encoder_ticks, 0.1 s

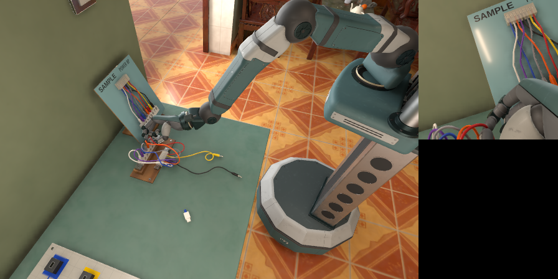R joints -45 68 82 -42 70, 576 560 65, 10 89 -45, 99 -7 7, 0, tips 18 38 105, 19 52 108, 7 44 66. Torso joints 629. Base. Camera 117 841 704, 36 -51 -78, -81 -59 1
1541,2819,2984,1576,2840,0,18,38,105,19,52,108,7,44,66,629,0,0,2048

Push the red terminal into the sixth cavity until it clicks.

1540,2829,2976,1575,2840,0,21,62,89,25,29,89,7,44,63,629,0,0,2048
